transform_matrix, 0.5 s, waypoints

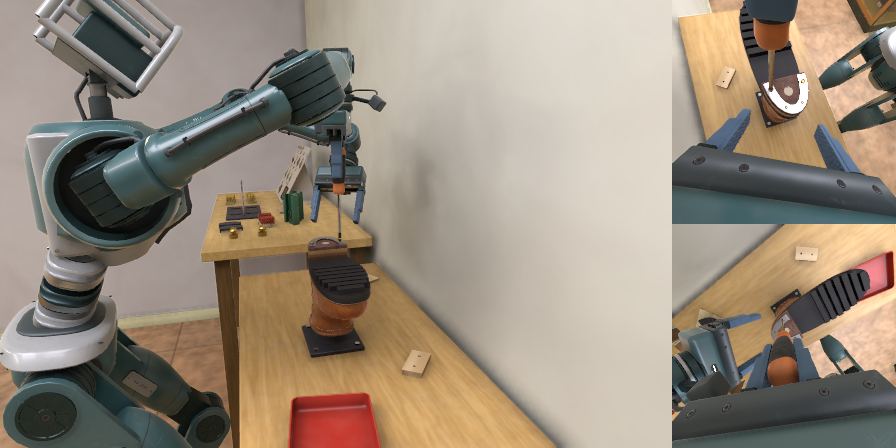R 455 -98 367, -2 0 -100, -50 -86 1, 27. L 472 -32 255, -37 -44 -82, -76 65 0, 90. Base. Camera 100 -932 469, 37 90 -23, 92 -39 -3
right matrix: 0.864 -0.503 -0.016 0.455 -0.503 -0.864 -0.004 -0.098 -0.012 0.011 -1.000 0.367; gripper: 0.027
left matrix: -0.533 -0.759 -0.374 0.472 -0.619 0.651 -0.439 -0.032 0.577 -0.002 -0.817 0.255; gripper: 0.090
base: 0.000 0.000 0.000

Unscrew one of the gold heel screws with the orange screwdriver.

right matrix: 0.965 0.263 0.000 0.455 0.263 -0.965 -0.012 -0.098 -0.003 0.012 -1.000 0.365; gripper: 0.000
left matrix: -0.533 -0.759 -0.374 0.472 -0.619 0.651 -0.439 -0.032 0.577 -0.003 -0.817 0.255
